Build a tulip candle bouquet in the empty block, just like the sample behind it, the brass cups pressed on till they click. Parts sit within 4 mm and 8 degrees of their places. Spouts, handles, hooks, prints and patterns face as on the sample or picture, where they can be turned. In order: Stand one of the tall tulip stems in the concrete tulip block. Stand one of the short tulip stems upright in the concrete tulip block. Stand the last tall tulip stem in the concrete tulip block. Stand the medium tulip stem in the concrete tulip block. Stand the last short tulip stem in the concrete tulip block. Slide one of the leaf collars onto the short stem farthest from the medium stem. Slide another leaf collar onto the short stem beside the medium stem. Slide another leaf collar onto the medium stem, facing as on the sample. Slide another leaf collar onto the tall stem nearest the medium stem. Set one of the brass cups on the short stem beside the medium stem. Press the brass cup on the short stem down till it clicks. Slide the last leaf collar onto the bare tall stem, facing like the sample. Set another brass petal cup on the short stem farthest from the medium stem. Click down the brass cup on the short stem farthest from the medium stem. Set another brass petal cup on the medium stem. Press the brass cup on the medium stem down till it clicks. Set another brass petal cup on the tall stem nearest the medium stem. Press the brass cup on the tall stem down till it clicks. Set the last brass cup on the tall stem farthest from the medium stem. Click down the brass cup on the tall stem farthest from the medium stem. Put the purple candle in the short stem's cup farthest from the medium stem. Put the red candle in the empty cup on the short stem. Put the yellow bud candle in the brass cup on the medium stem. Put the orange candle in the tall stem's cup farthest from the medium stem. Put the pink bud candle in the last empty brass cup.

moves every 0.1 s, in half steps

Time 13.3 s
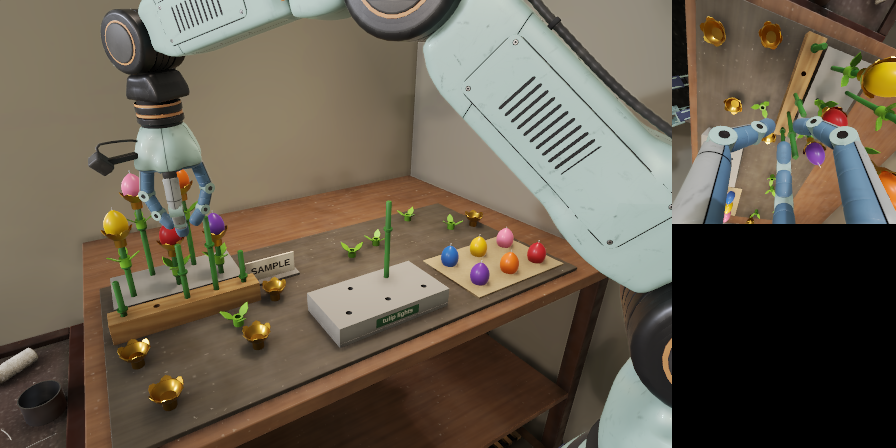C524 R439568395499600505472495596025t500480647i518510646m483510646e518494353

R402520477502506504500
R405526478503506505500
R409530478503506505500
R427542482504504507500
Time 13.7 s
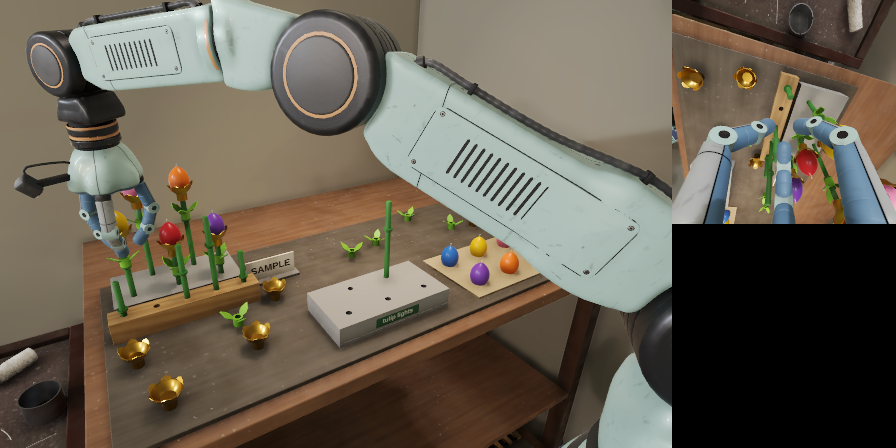C524 R419575390497600507476493597025t500480647i518510646m483510646e502513353

R451552488505502509500
R477544494
R493534499501500502500
R500518500
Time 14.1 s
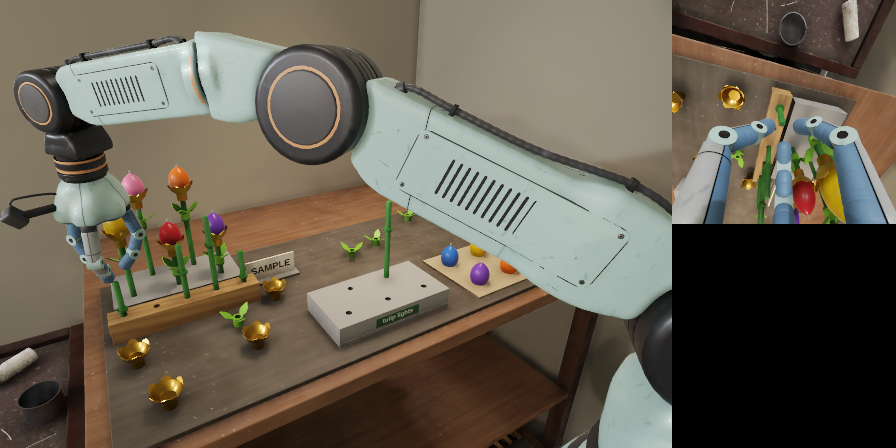C524 R414584389495600508477491597025t500480647i518510646m483510646e498520352

R501506502
hold
hold
R500516500499500498500
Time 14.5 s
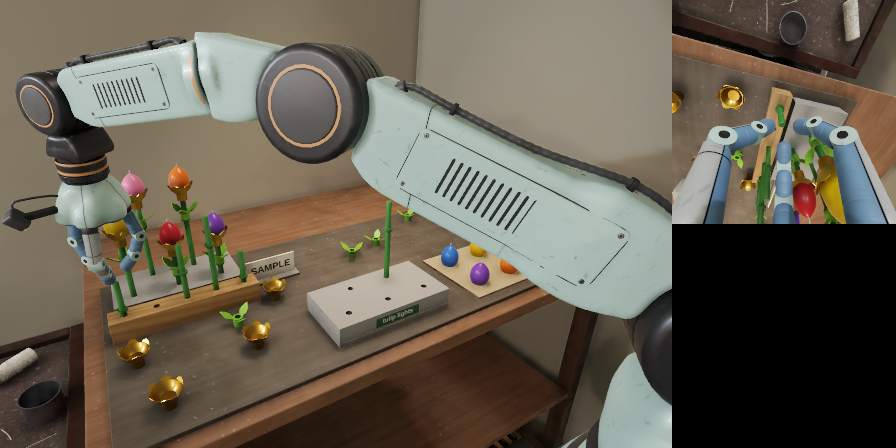C524 R414584389495599509477490597025t500480647i518510646m483510646e499519353

R497530499498500496500
R497538499498500496500
R500536500t500505500i497498500m504498500
R500524500499500498500
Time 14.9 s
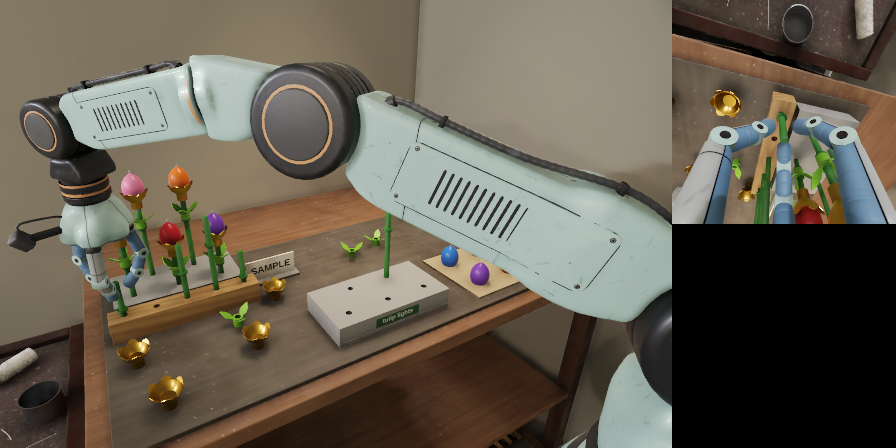C524 R414592389497600507476492597021t500482647i517510646m484509646e497523353

R500510500t500505500
R500504500t500505500i496498500m504498500
Rt500505500m504498500
Rt500505500i496498500m504498500
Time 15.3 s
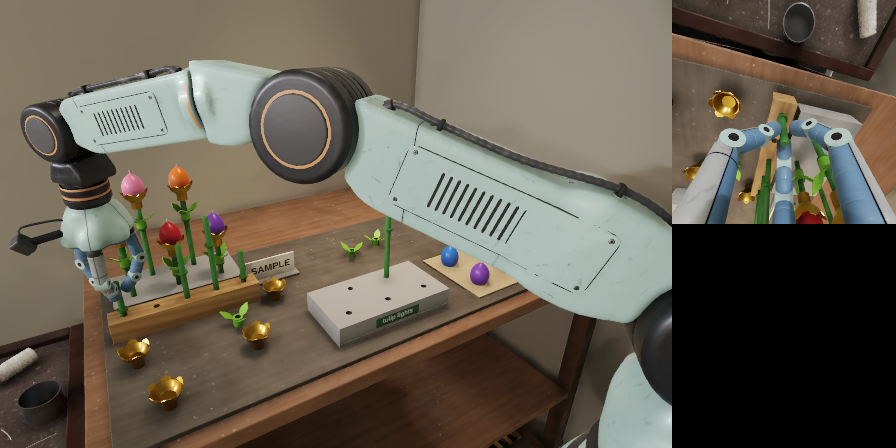C524 R414592389497600507476492597011t500488647i513508646m488507646e496524353

Rt500505500i496498500m504498500
Rt500505500i496498500m504498500
Rt500501500i498499500m500499500
R500498500t500504497i495497497m505497497
R500480500501500502500t500508495i490494494m510494493
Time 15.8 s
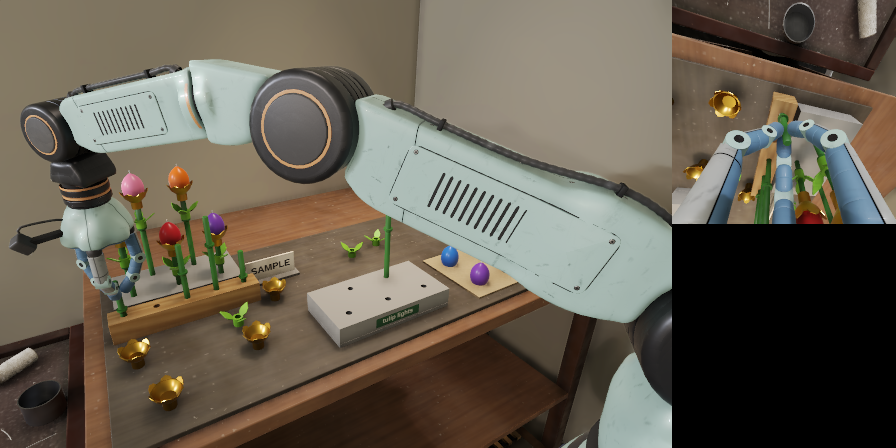C524 R414592389497600507476492597007t500491647i511507647m490506647e496524353

R501456502502500504500t500511493i487492491m514492491
R504430500503500505500
R512418501
R543428504499498498500t500509495i488493493
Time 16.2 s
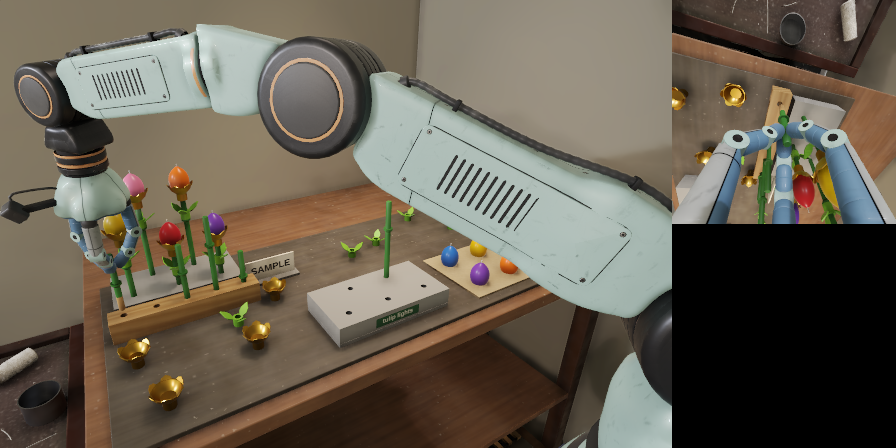C524 R415581389494599509477490597004t500492646i510506646m491505646e500517352

R574446508496496493500
R593464510496494493500
R601480508498494496500
R603488507499494498500
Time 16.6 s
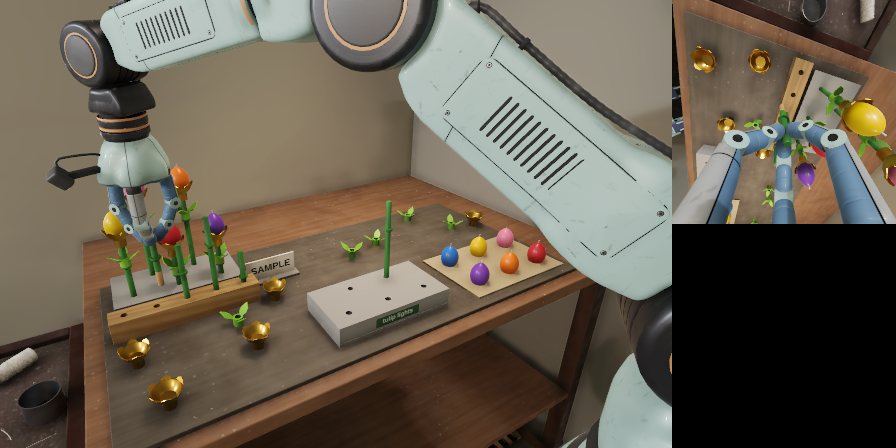C524 R434571391497600507473493596004t500492646i510506646m491505646e514497351

R605490506499492498500
R604492509499492498500
R605490510499492498500
R604490509499490498500
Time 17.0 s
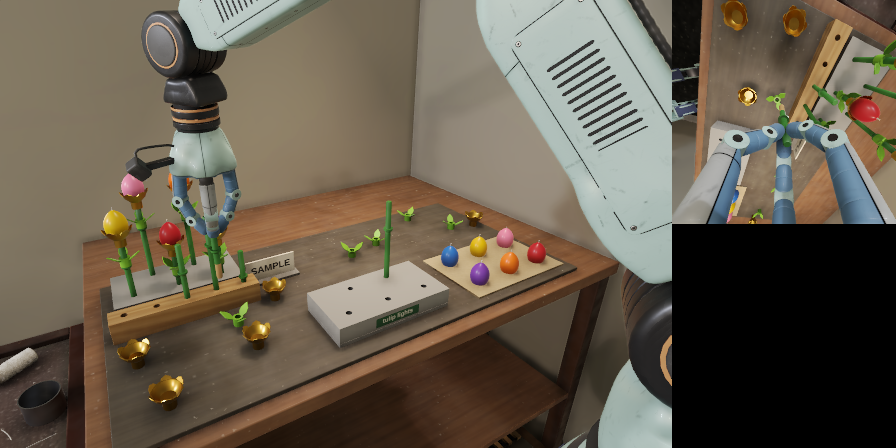C524 R457568393497600506467493594004t500492646i510506646m491505646e532482348

R603490507499490498500
R603492507501492497500
R602492510501492497500
R602490510499492498500
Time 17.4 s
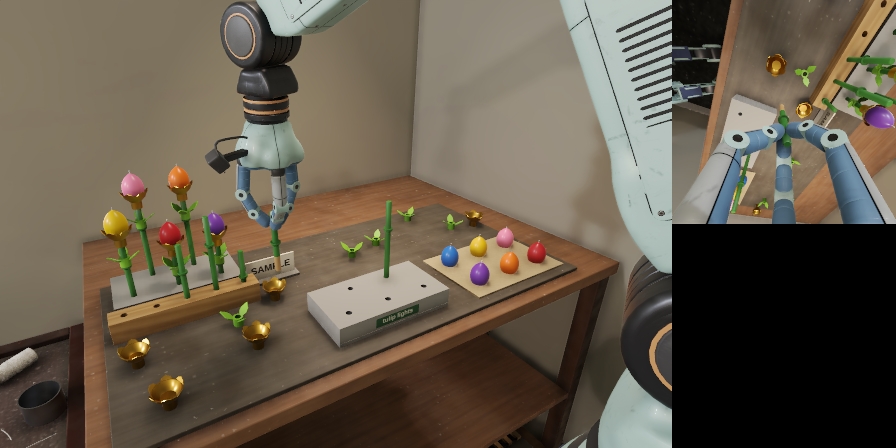C524 R480567395497600507460493591004t500492646i510506646m491505646e547474342

R602490510499492498500
R602490510499492498500
R602492510501492497500
R601496508501494497500
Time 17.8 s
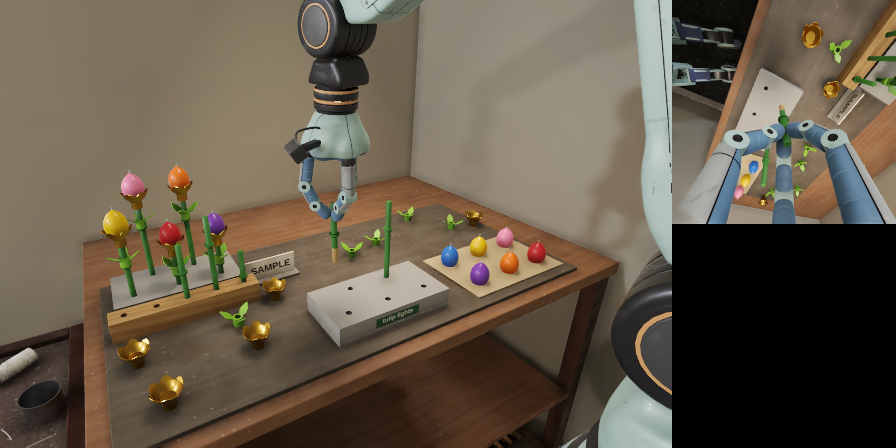C524 R502565397496600506454493589004t500492646i510506646m491505646e560469334

R599504507499494498500
R581522507
R557540506499498498500
R530542505
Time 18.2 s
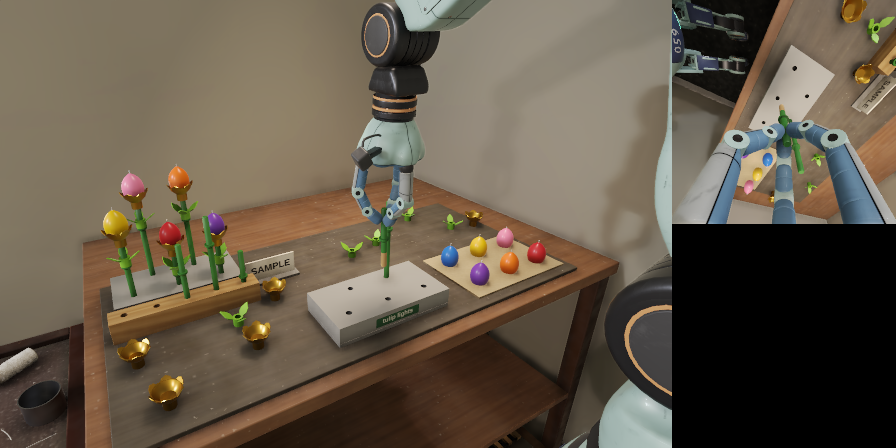C524 R520569398496600506452493587004t500492646i510506646m491505646e565467330

R510534502
R500518500
hold
Rt500509496m514494492
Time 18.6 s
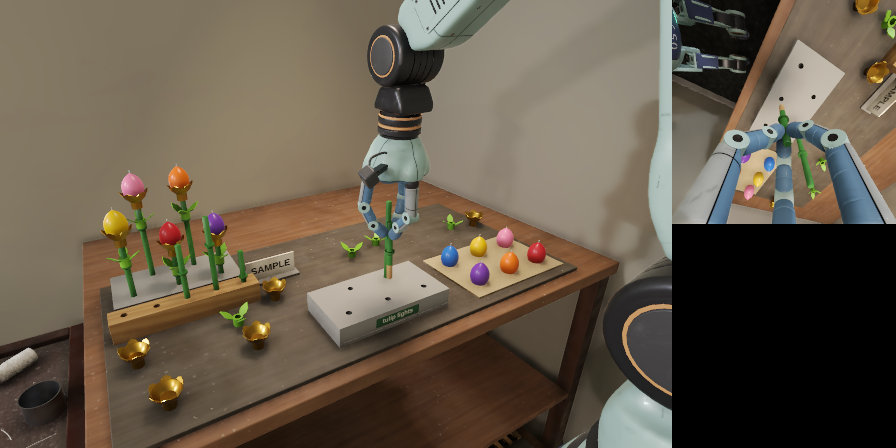C524 R521574398497600506452494587004t500492646i510506646m491505646e563468331

R500500500
R500504500
R498520501
R498536501
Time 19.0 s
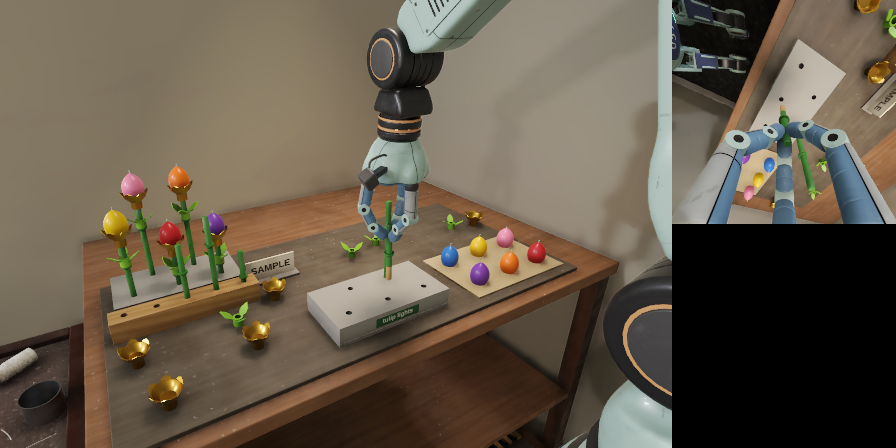C524 R521576398497600506452494587004t500492646i510506646m491506646e563468332

R498540501
R500536500
R500528500
R500522500
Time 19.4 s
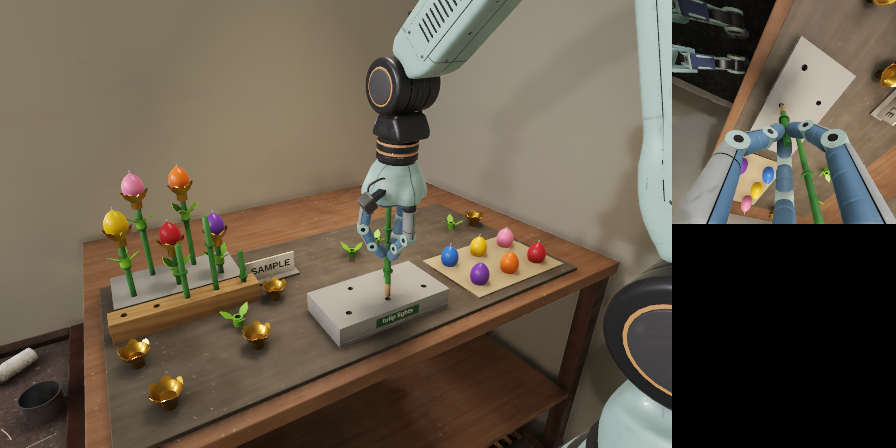C524 R521583398497600506452494587004t500492646i510506646m491506646e560469336

R502526499
R504532498i487494492m513493492
R502532499t500506496i485496492m514493492
R502524499t500507496i489495494m510493494
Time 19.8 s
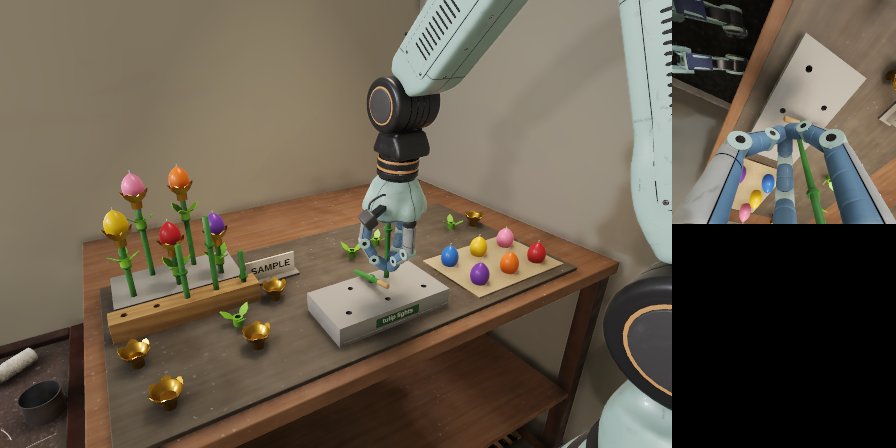C524 R521590398497600506452494587000t500496645i508504644m494505644e558470339

R502512499t500500502i499500502m500499502
R500504500t500501502m500498502
Ri498500501m502498501
Ri495498500m504497500
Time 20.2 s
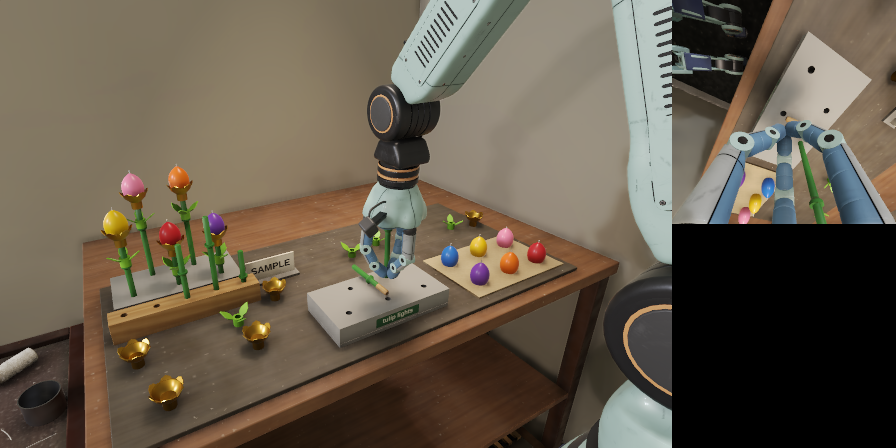C524 R522591398497600506452494587001t500494647i510504647m492505648e557470340

Rt500502499i497499499m502498499
Rt500505497i493497496m506496496
Ri493497496m506496496
hold
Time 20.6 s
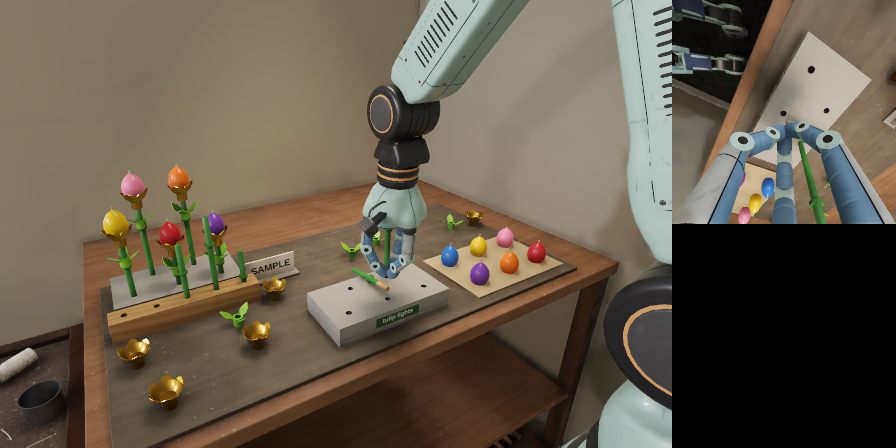C524 R522591398497600506452494587000t500495647i508504647m493505647e557470340

Rt500505498
hold
hold
Rt500504498i494498497
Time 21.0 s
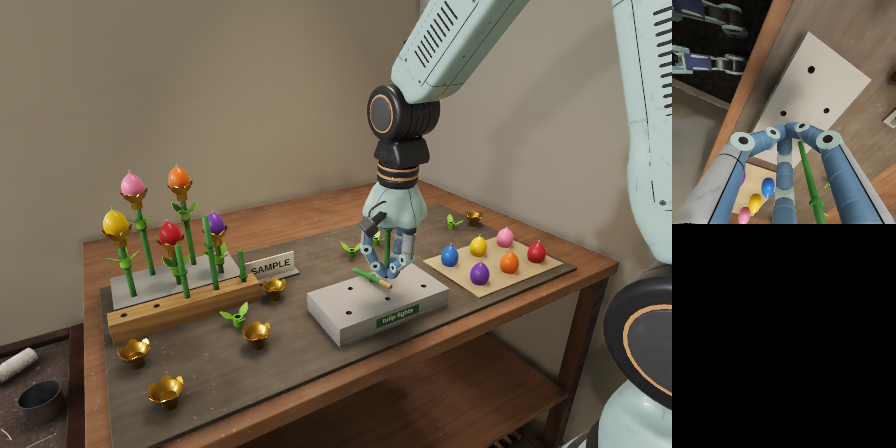C524 R522591398497600506452494587000t500495647i508504647m493505647e557470340

hold
Ri495498497
Rm505497497
hold
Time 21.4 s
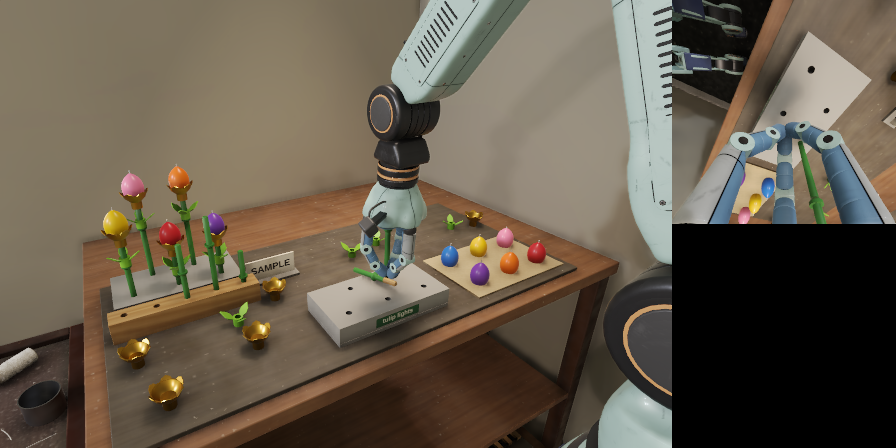C524 R522591398497600506452494587000t500495647i508504647m493505647e557470340

hold
hold
Rt500503497
hold
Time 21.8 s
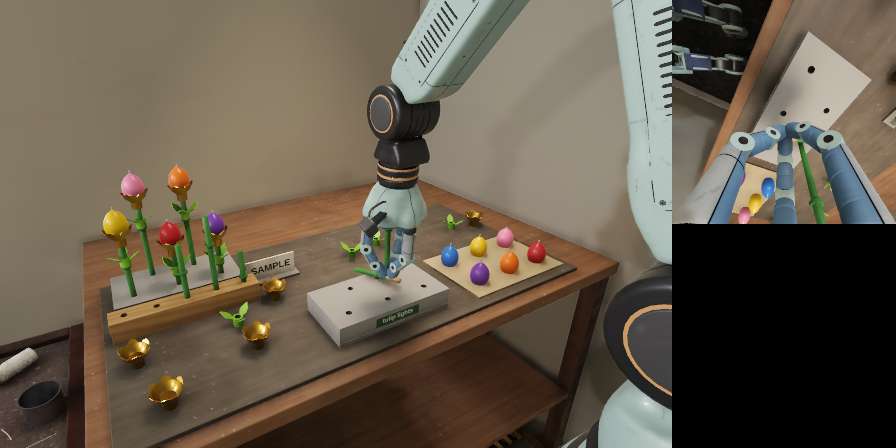C524 R522591398497600506452494587000t500495647i508504647m493505647e557470340

Rt500503498
Rm504497497
hold
Rt500503498
